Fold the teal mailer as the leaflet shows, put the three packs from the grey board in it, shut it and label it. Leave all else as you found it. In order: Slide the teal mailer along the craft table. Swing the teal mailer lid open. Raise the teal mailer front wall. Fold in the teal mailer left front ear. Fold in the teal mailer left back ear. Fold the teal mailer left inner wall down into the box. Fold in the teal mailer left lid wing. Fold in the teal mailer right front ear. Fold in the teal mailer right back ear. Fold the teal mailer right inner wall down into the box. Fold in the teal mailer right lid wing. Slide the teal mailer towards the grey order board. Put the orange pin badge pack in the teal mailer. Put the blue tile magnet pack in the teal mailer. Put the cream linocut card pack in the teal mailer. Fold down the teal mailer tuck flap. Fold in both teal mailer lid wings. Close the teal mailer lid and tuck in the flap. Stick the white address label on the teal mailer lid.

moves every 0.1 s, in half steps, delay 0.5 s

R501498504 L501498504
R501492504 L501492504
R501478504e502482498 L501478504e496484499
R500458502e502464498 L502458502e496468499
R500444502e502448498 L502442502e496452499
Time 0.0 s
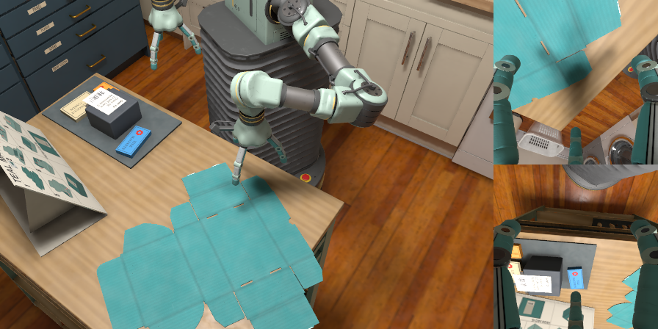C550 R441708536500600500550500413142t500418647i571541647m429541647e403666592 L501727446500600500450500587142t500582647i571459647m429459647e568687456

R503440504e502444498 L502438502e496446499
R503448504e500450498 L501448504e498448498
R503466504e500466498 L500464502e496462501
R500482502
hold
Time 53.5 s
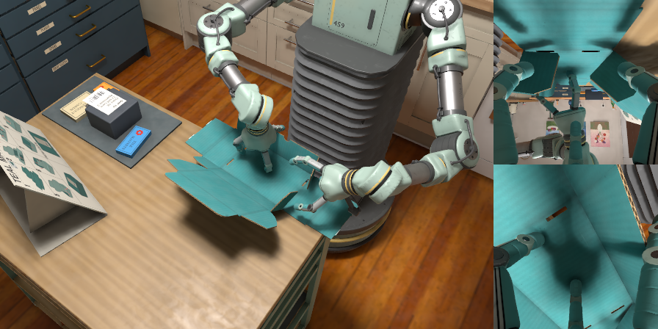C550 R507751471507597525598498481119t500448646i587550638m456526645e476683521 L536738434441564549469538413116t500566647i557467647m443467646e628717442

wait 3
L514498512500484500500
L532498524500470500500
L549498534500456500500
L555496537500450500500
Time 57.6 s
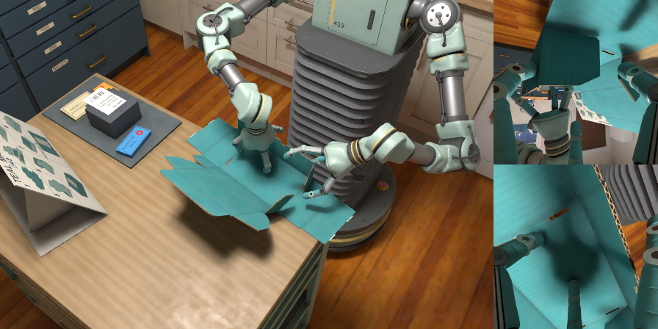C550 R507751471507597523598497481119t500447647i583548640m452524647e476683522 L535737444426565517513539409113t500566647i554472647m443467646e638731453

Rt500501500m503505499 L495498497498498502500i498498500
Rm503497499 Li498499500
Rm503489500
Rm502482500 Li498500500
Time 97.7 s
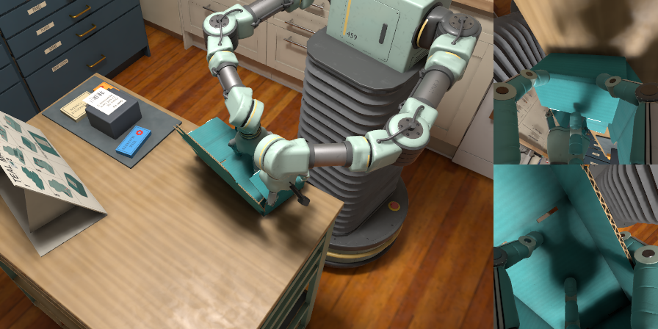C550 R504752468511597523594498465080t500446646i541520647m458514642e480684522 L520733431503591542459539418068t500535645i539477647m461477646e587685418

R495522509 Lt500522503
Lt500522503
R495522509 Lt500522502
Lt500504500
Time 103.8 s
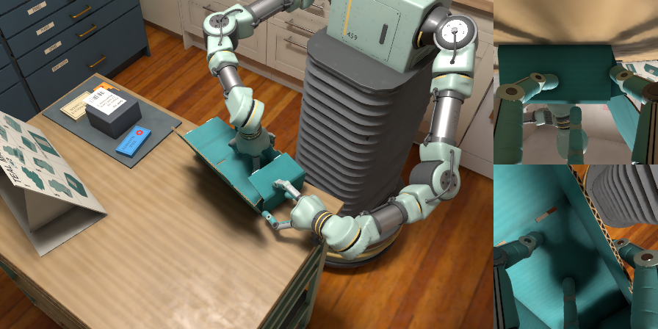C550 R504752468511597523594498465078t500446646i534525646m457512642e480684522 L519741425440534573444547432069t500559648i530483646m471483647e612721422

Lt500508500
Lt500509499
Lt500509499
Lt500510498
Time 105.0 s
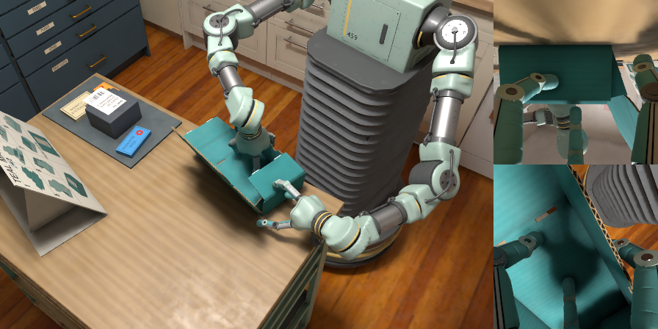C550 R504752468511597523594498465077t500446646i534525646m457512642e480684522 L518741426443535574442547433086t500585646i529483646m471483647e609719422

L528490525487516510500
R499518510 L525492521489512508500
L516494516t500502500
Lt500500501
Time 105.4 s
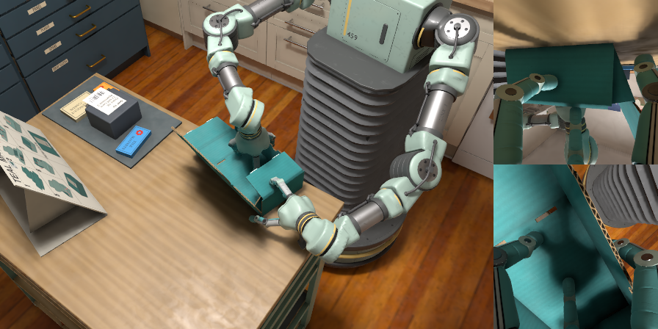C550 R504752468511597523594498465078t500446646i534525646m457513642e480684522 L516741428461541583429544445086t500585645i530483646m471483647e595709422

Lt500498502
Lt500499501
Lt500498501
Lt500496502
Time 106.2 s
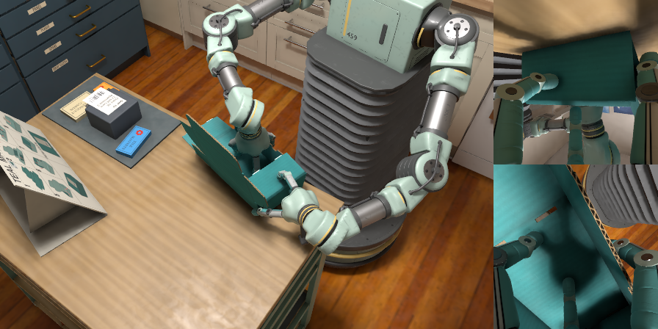C550 R504752468511597523594498465077t500446646i533525646m457512642e480684522 L520740430465544582424538447090t500591644i530483646m471483647e600710420

L506496513
hold
L501498510t500495502
Lt500493502
Lt500493501
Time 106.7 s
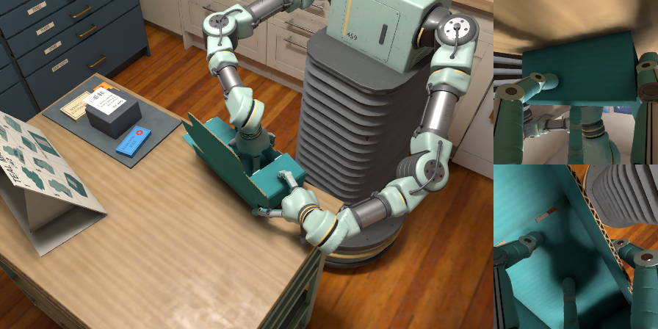C550 R504752468511597523594498465077t500446646i533525646m457512642e480684522 L521740431465544582424538447090t500590644i530483646m471483647e601710420

Lt500491502
Lt500493502
Lt500495504
hold
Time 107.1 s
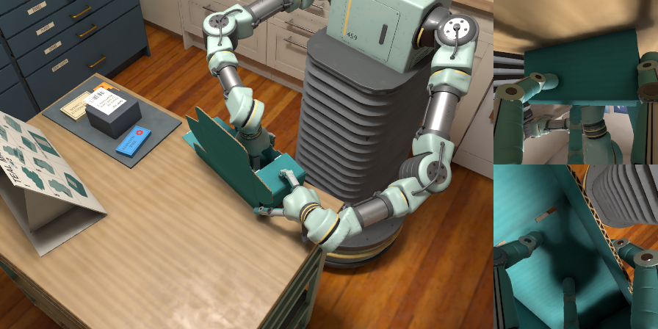C550 R504752468511597524594498465077t500446646i533525646m457512642e480684522 L521740431465545582424538447090t500591643i530483646m471483647e602711420

L501500508494500501500
L500506514480502501500t500499501
L500510518468504500500t500500501
L500508518472504500500t500501500
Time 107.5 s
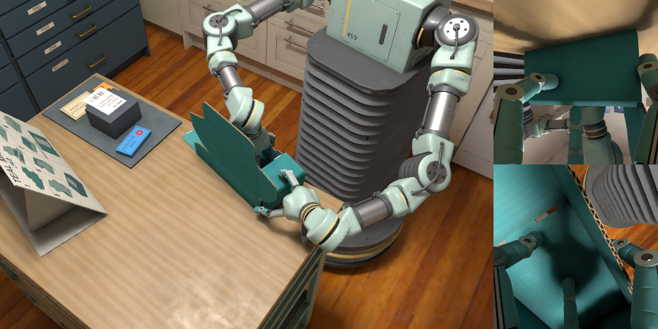C550 R504752468511597523594498465077t500446646i533525646m457512642e480684522 L521741432465544583424538447088t500587643i530483646m471483647e602711420

L500506512482502500500
Lt500493503
Lt500491503
L499500506t500492502
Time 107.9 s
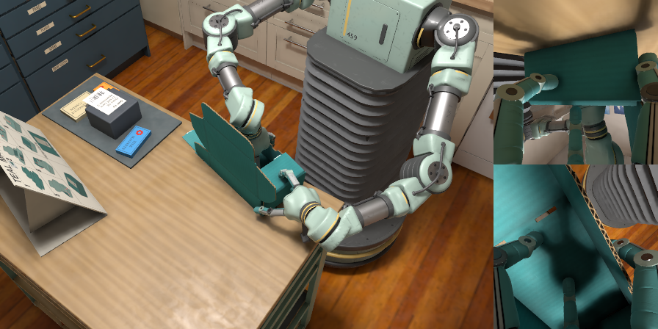C550 R504752468511597524594498465077t500446646i533525646m457512642e480684522 L521741432465549580424535445089t500590644i529483646m471483647e604711419

Lt500489503
hold
L500498502500500500500t500492505
Lt500487507
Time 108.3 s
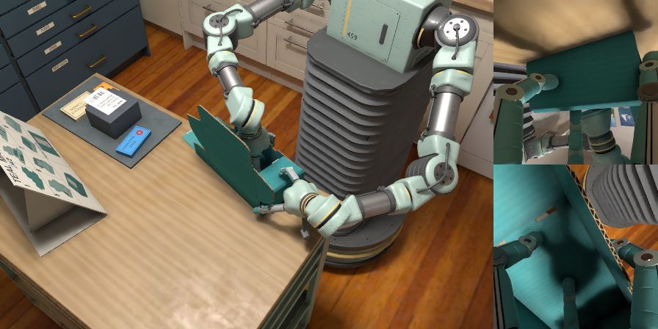C550 R504752468511597524594498465077t500446646i533525646m457512642e480684522 L522742433465557574423528442091t500592643i529483646m471483647e606711419

hold
Lt500500501
Lt500506498
L499500508498502498500t500510495
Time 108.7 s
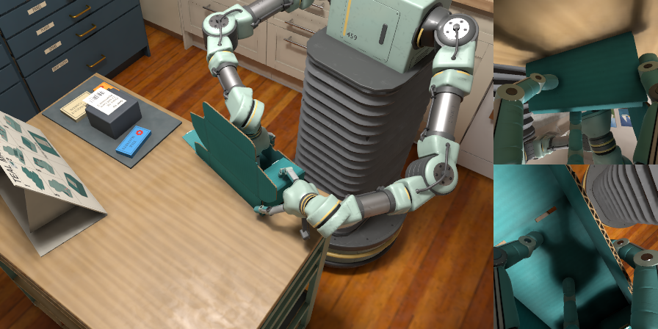C550 R504752468511597523594498465077t500446646i533525646m457512642e480684522 L521743433465557575423528442088t500588644i529483646m471482647e606711419

L497504508486502498500t500508495
L495508511473502498500t500502498
L495510511465502497500t500496500
L495512511461502495500t500491503
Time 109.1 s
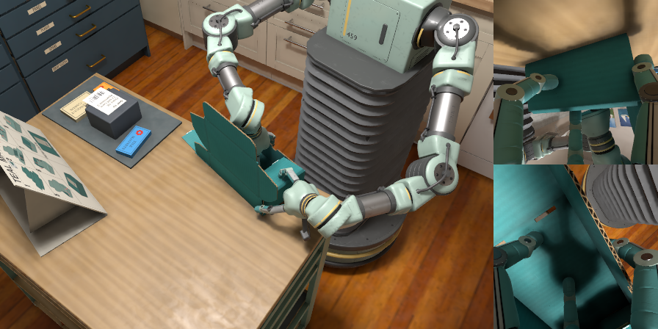C550 R504752468511597524594498465077t500446646i534524646m458512642e480684522 L521742432464557574424528442088t500587646i529483646m470483647e606711419

L496516513459502495500t500485506
L496514513461498493500t500484508
L495510509472486490500t500487508
L497504505486474484500t500487507
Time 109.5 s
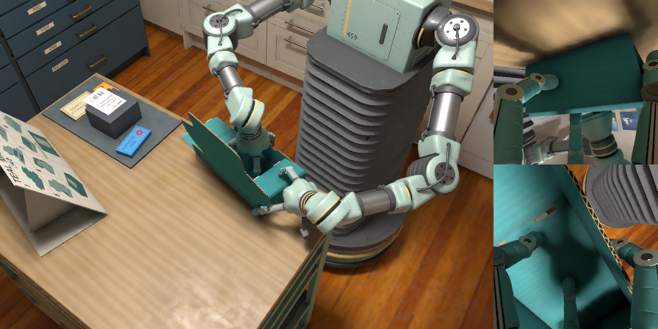C550 R504752469511597524594498465077t500446646i534524646m458512642e480684522 L521743433466563570423524441094t500596640i529483646m469483647e607710418

L496502503498466482500
L498502500504462481500
L500500498505460481500
L500498498505458479500t500510495
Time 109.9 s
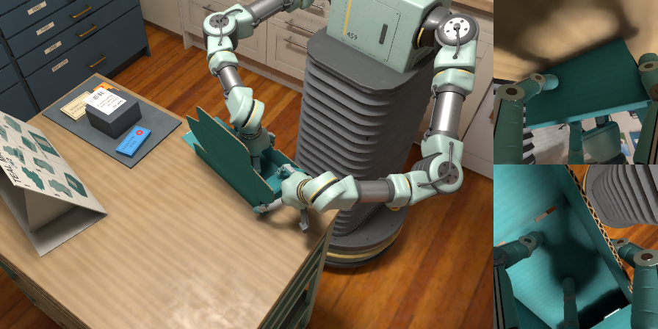C550 R504752468511597524594498465077t500446646i534524646m458512642e480684522 L521746434467577554424512436088t500587644i529483646m469482647e608709417

L504496497507460477500t500521488
L504496497507464479500t500521489
L502496498506476485500t500503498
L500498500503486492500t500492505
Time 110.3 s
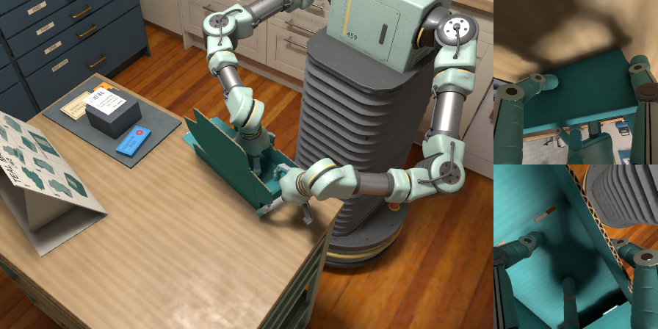C550 R504752469511597524594498465077t500446646i534524646m458512642e480684522 L520746433465582546438516423083t500579649i529483646m469482647e609709417

Lt500489506i499499500
hold
hold
Lt500496501
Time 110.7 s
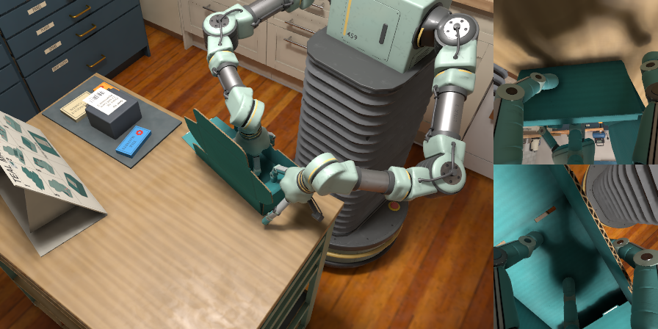C550 R504752469511597524594498465077t500446646i534524646m458512642e480684522 L521746433465584541458525413096t500598639i530483646m469481647e609709417

Lt500490502
Lt500471508
Lt500470506
Lt500472503
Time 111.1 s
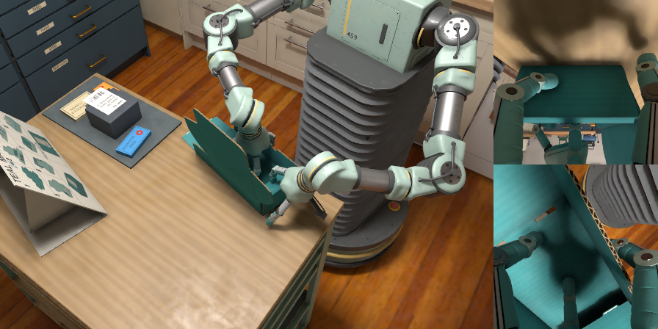C550 R504752469511597524594498465077t500446646i534524646m458512642e480684522 L521746432466585541462527412089t500587645i530484646m469481647e609709417

Lt500483499
Lt500486497
Lt500487496
hold
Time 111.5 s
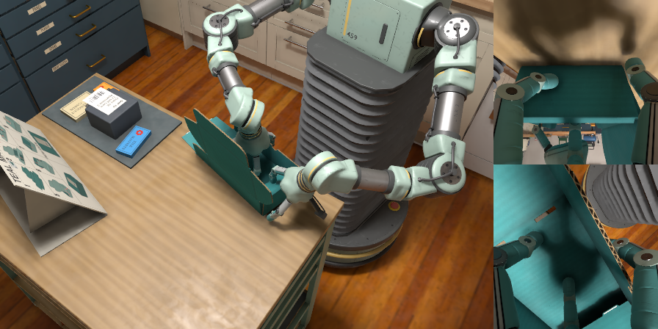C550 R504752469511597524594498465077t500446646i534524646m458512642e480684522 L521746432466585541461527412073t500563652i530483646m469481647e609709417

hold
hold
L499502504488500489500t500498499
L497504506479500481500t500499500i499500500m500501500
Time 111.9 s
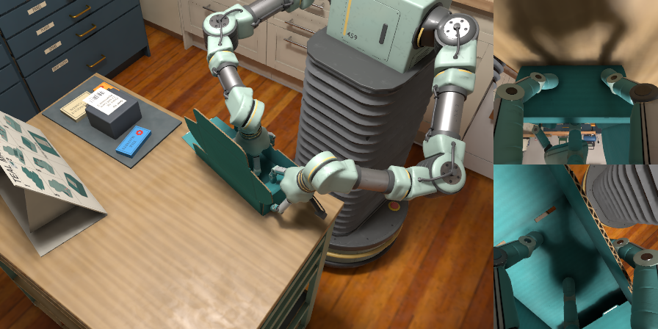C550 R504752469511597524594498465077t500446646i534524646m458512642e480684522 L521746432466585541461527412059t500541650i530484646m469481647e609709417

L495508509470500474500t500501500i500501500m501500500
L495510511466500470500t500501501
L495510511463500469500m501500500
L495510509463500469500
L495514509463500469500
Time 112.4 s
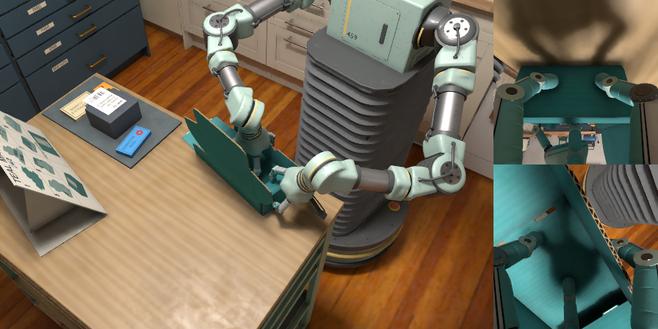C550 R504752469511597524594498465077t500446646i534524646m458512642e480684522 L521746432467586539462526411055t500536647i529483646m469481647e608708417

L495516507466500470500
L495512507475500479500
hold
hold
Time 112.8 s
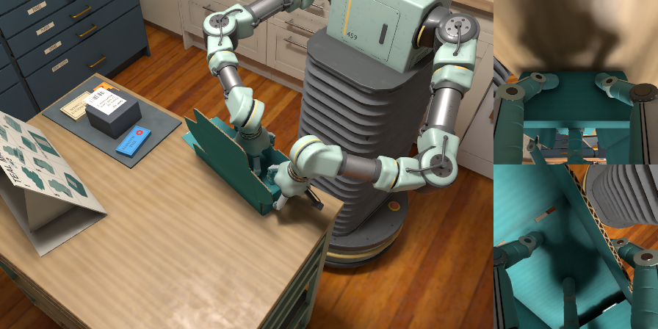C550 R504752469511597524594498465077t500446646i534524646m458512642e480684522 L521748433482596522465515408056t500537648i530484646m469481647e599701417

L500500500
hold
hold
L500498498t500487498i493503500m501502499
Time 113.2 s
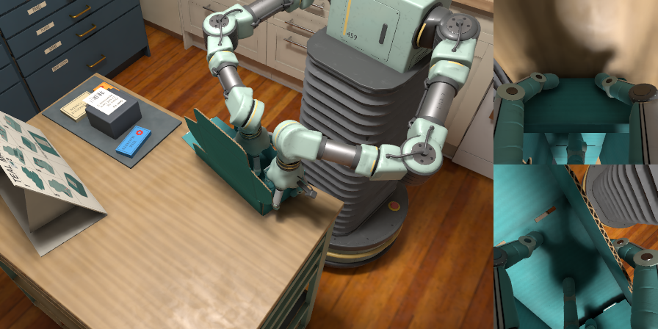C550 R504752469511597523594498465077t500446646i534524646m458512642e480684522 L520751434496600506466504406056t500537648i530484646m469481647e591696419

L499496496t500484498i490505500
L499494494502500502500t500484498i490505500
L497492494t500486499i489505500m500502500
L497492496t500486499i501499500m500502500
L497492496502500502500t500488494i487507493m515510495
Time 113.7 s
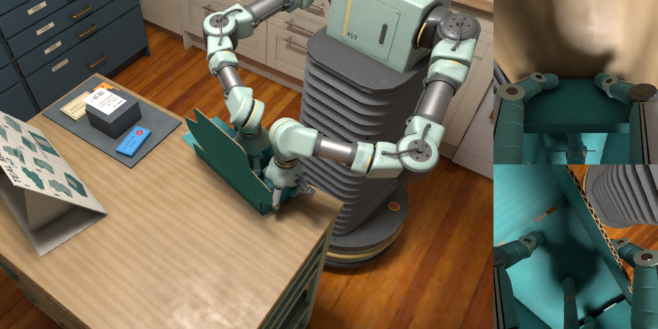C550 R504752469511597523594498465077t500446646i534524646m457512642e480684522 L520751434497600505466503406054t500535648i529484646m469480647e591696419

L495492497t500479487i474514483m531519486
L495492497502500502500t500472480i465520473m541525476
L495490497503500504500t500476484i473514479m535521478
L495486497t500477486i477508483m536522477
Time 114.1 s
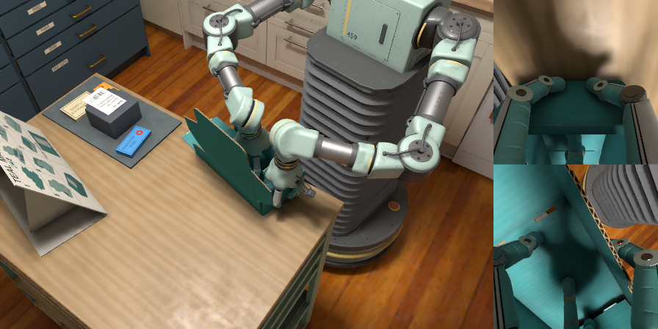C550 R504752469511597524594498465077t500446646i534524646m458512642e480684522 L520750432496600505467504406040t500522648i520489647m467480647e592695418

L495484497i478506485
L497482496501500504500i478507485
L497482494503500504500i478507484m535523476
L499484492
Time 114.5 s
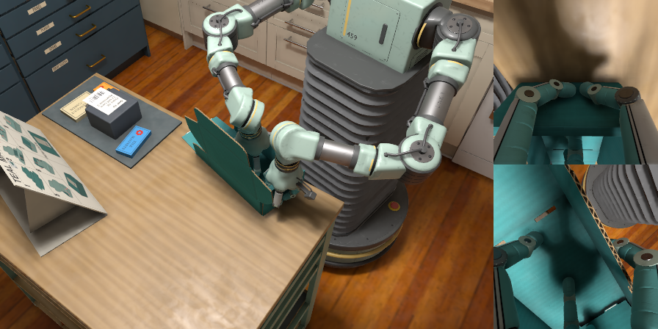C550 R504752468511597524594498465077t500446646i534524646m458512642e480684522 L520750431496600506467505406017t500512643i506502638m475484645e592695418

L499484492
R499520510 L499486490503500504500
L501494490505500505500e510514501
L503504490507500509500e516524500
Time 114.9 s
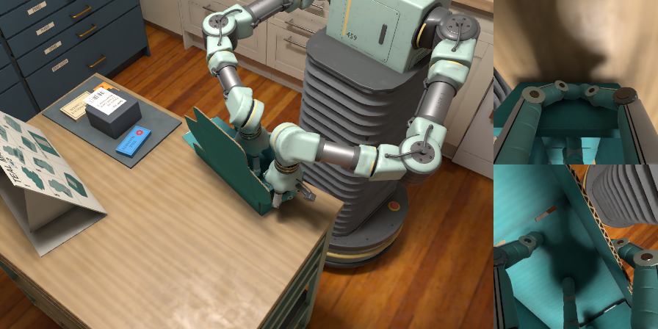C550 R504752468511597523594498465077t500446646i534524646m457511642e480683522 L519750431494600507467505406016t500511643i506502639m475483646e593695418

L503512494507500509500
R501518510 L503514495
hold
R499518510 L502510498
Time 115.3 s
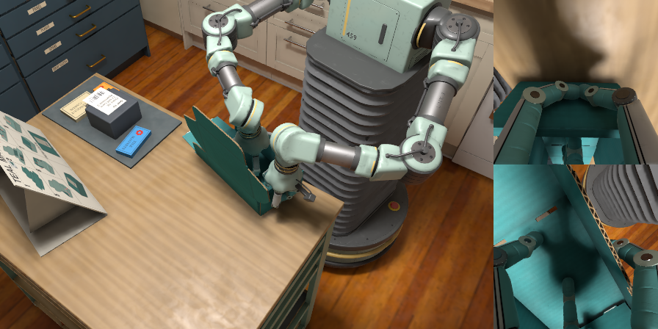C550 R504752468511597523593498465077t500446646i533525646m457511642e480683522 L519749430493599509467506406015t500510643i506502639m475483646e593696418

R499520510
hold
hold
L501506496504500499500
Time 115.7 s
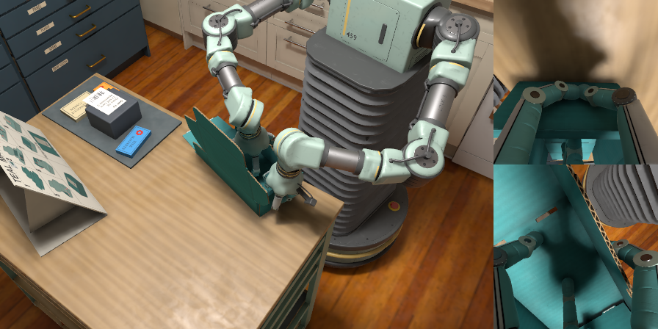C550 R504752468511597523593498464077t500446646i532525646m456511642e480683522 L519750430489599512466508406015t500510643i506502639m475483646e595699418

L501502494504500501500
L499498494506502503500
L499496494506502503500
L497492492507502505500
L497490492507502505500m535524475
L497486492505502507500
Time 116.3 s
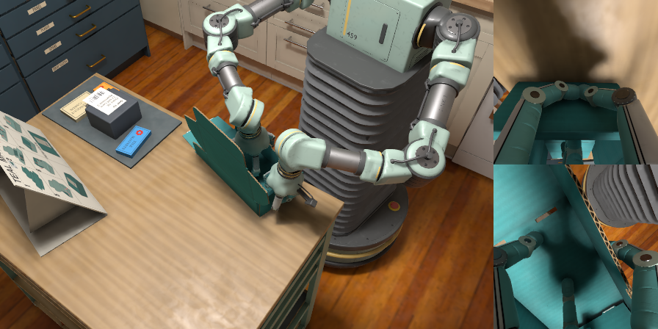C550 R504752468511597523593498464077t500446646i531525646m456511642e480684522 L519750430488598513466509406014t500509642i506502639m476483646e595699418

L497482492505502507500
L497480492505502507500
R502520512 L499478494507502505500
L499482494
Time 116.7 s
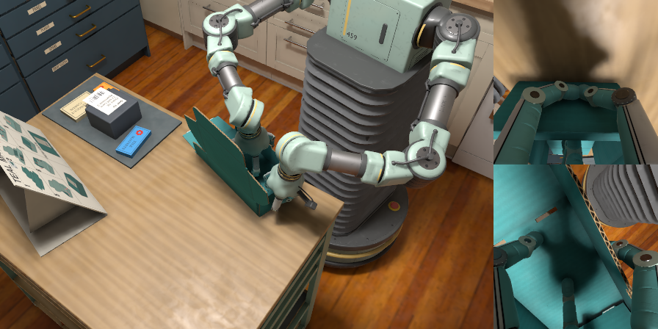C550 R504752468511597523593498464077t500446646i531525646m456511642e480684522 L518750429487598516465511407014t500509642i506502639m476482646e596700418

hold
Lm533522476
L500492498500500502500
hold
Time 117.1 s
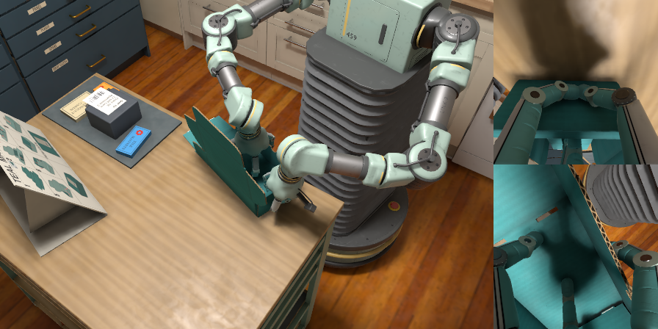C550 R504752468511597523593498464077t500446646i531526646m455511642e480683522 L518749429484597519464512408014t500509642i506502639m477484646e597700417

hold
hold
L499496496500502500500
R502516512 L497500494498504500500
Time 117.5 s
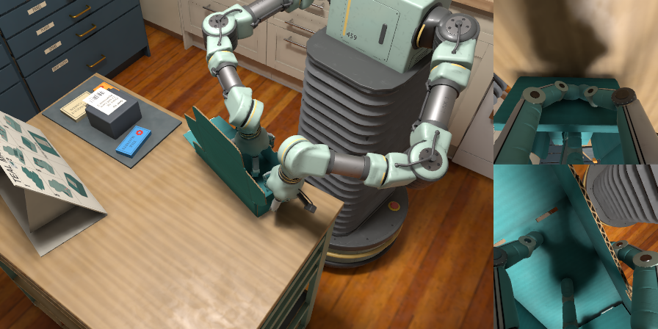C550 R504752468511597523593498464077t500446646i531526646m455510642e480683522 L517748429484596521463514408013t500509642i506502639m477485646e597699417

R502494512 L493506493496504499500
R503466510 L493508493496504499500
R509432507 L493510495
R518400498504498499500i516494502 Lm533521476
R531394490494494501500i526497502 L503508504500502498500
R542406484484488502500i527498501
R542440482480484503500i508502500
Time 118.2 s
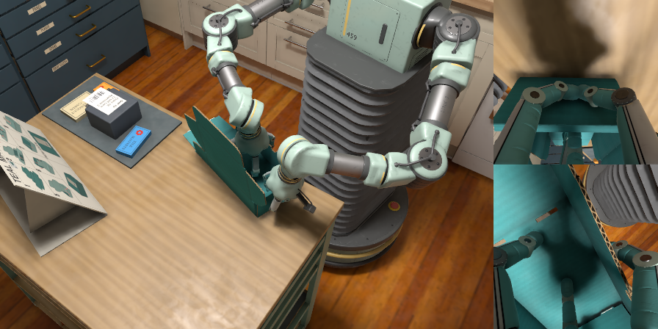C550 R504751469511596524593499464075t500446646i527525645m455512644e480683522 L516748428484597519462512408012t500509642i505501639m477485646e596699418

Ri494503500
Ri489503500
Ri491501500
hold
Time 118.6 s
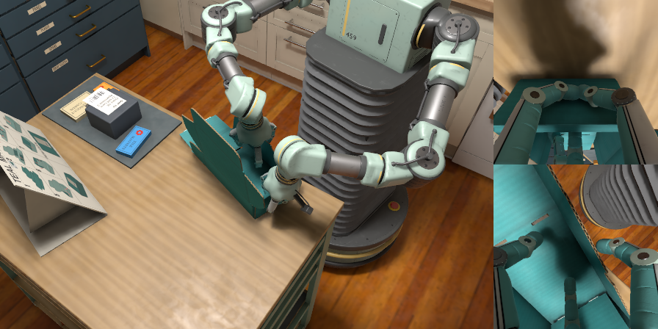C550 R507736468510597523594499466084t500446646i546519647m456515645e480673521 L516748427485597519461512409012t500509642i505501639m477485645e595698418

L500498502500500500500
hold
hold
Lm531522477
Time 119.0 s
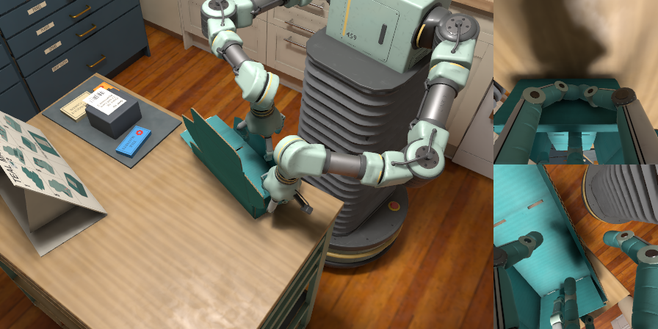C550 R511733466508598518596498472081t500446646i540522646m456515645e480671521 L516748427485597519461512409012t500509642i505501639m477485645e595698418

L503498504t500478485i476508482m531524476
Lt500479487i477507484m529524478
R510498497490494503500 L505500503t500484491i483504491m523520485
R523498489478486505500 L505502503t500485492i485502492m521519487
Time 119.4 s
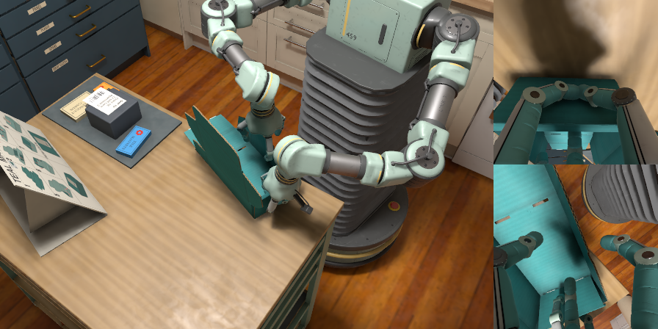C550 R511733465508598518596497472080t500446646i538522647m456515645e480671521 L516748427485597519461512408012t500509642i506502639m480484645e595698418

R536498483467480507500 L505506503t500484491i484503491m522519486
R543500478461476507500 L507508505t500481488i481505487m526521482
R549500473459474508500 Lt500478486i478506484m529523478
R552504467459472508500 Lt500477484i476507482m531524476
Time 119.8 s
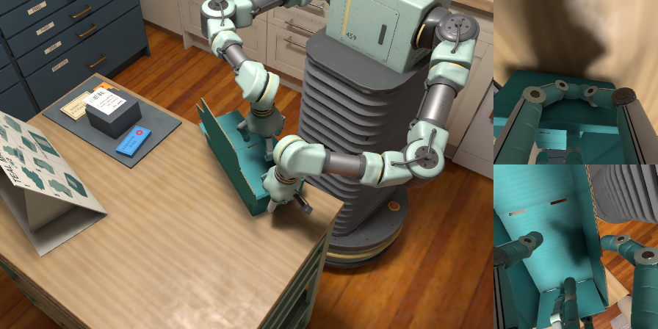C550 R511733466508598518596497472080t500446646i538522647m456515645e480671521 L516748427485597519461512408012t500510643i506503639m481484645e595698418

R552506453467476507500
R550510439476482503500 L505508503t500476484i475508481m531524475
R539510444
R523506463
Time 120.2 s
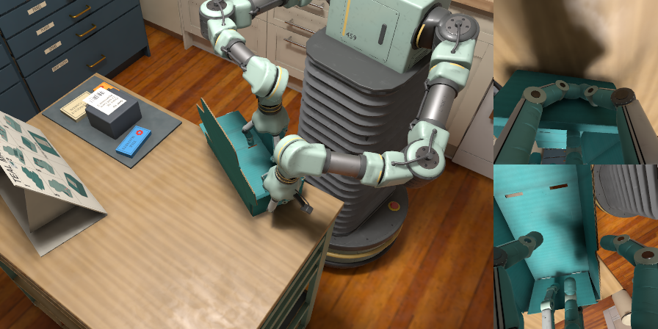C550 R516733462503600501598497482080t500446646i538522647m456515645e479674522 L516748427485597518461511408012t500510644i506503639m480484645e595698418

hold
L505508503502500498500
R500498502498500500500
hold
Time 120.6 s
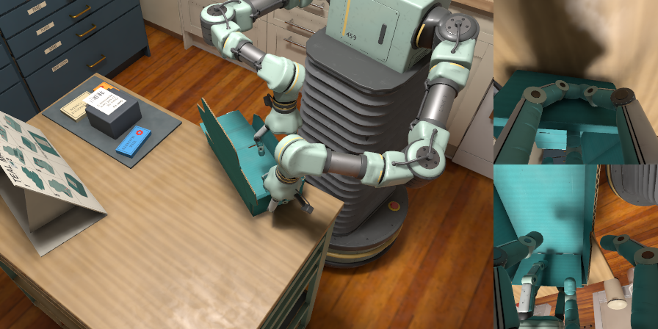C550 R523734454501599484600499495080t500446646i538522647m456515645e482677518 L516748427484597518461511408012t500509643i506503639m481484645e595698417

hold
R501492504500498500500 L507506507500494498500
R501488506 L511506509498488498500
R501488508500496500500 L514506512497484496500
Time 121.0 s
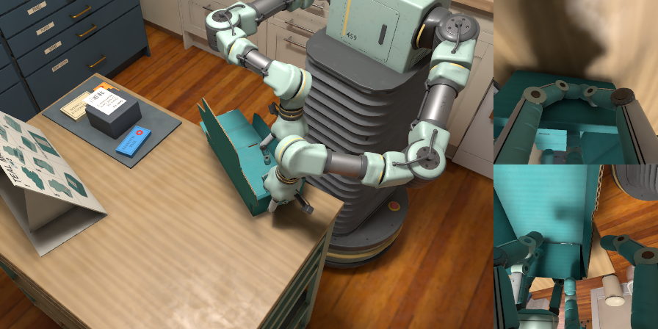C550 R525735450501599483600499496080t500446646i538522647m456515645e483677517 L516748427485597519461511408011t500509643i506503639m481484645e595698418

R503492508500494500500 L516504512495482497500
R503496508500492500500 L516504512495482495500m530525476
R503498510500492500500 L514504512495480495500
R503498510500492500500 L514504512497480494500
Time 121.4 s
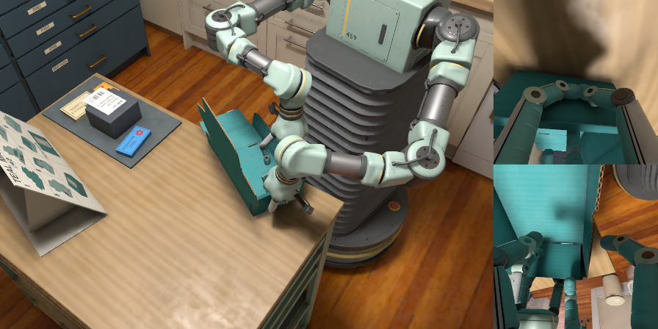C550 R525735450501598483600499497080t500446646i538522647m456515645e483677517 L516748427485597518463512408011t500509643i506503639m481484645e596698417

R503498510500492500500 L514504512497480496500
R503498510500492500500 L516502512497480496500
R503498510500492500500 L516502512495480497500m527526477
R503500510500492500500 L514502512495480495500
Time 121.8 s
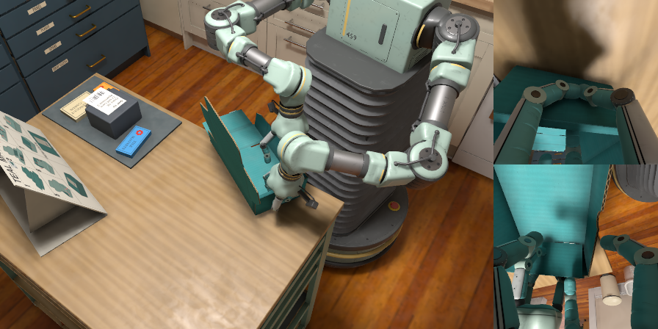C550 R526734451501599483600499500080t500446646i538522647m456515645e483677518 L518748429485598514472510405011t500509643i506503639m483483645e597699417

R503500510500492500500 L512500511495482497500
L509500509497486496500t500478486i476506484m523526480
R501498506 Lt500477485i475506482m523527479
Lt500476483i474507480m524528477
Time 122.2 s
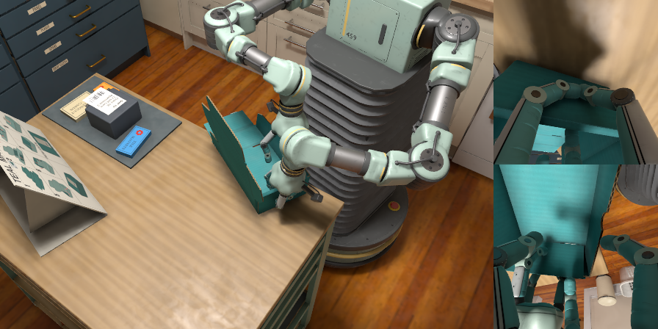C550 R526734453502599483600499505080t500446646i538522647m456515645e482677518 L520748430485598510484508402011t500510643i506504639m485482644e598700417

Lm524529477
Li474506480
hold
R504498501500502500500 L502502502500504500500i473506480
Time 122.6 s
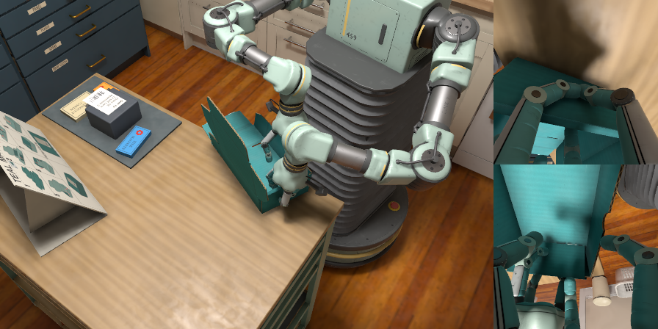C550 R526734454503599483600499508080t500446646i538522647m456515645e482677519 L522748431486599507492506401011t500510644i506504639m486482644e599700417

R508498499500508500500 L502502502500510500500m523530478
R512498496500514500500 L502502502500516500500m523530477
R515498494498518500500 L500502502498520500500i473505480
R515498494498520500500 L500502502500522500500i475507481m524528477
R517498494498520500500 L500502502500522500500
R515498494500520500500 L500502502500522498500
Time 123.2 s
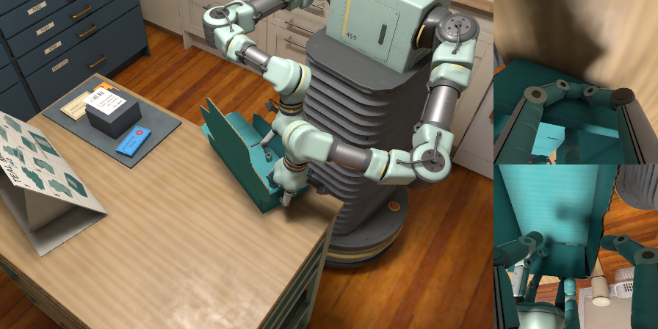C550 R526734454503599483600499508080t500446646i538522647m456515645e482677519 L522748431486599508491506401011t500510644i506504639m486483644e599700417

R515498494500520500500 L500502502500522498500
R513498494500518500500 L500502502500518500500
L500502502500512500500
hold
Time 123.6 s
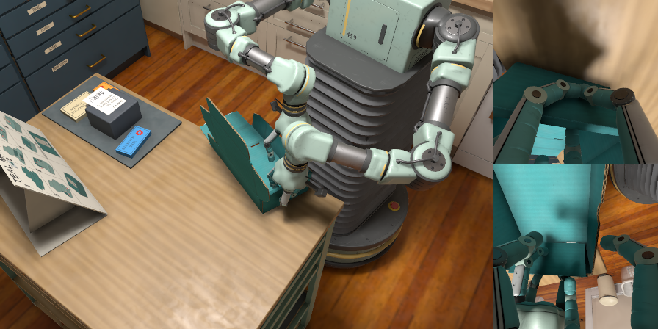C550 R529734452501598482600499498080t500446646i538522647m456515645e484677517 L522748431487599509481506402010t500510644i506504639m484485644e598699416

hold
hold
R498508502 L500502502500502500500
R496518503
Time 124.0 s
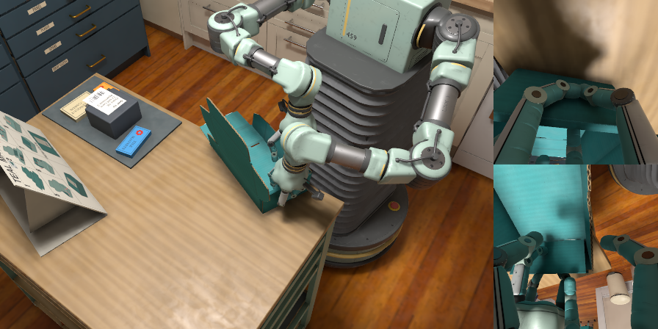C550 R531734451499598482599499488080t500446646i538522647m456515645e486678514 L522748431488599510471506405010t500510644i506504639m483486645e598698416

R493524505
R491524507
R491522509
R491524511
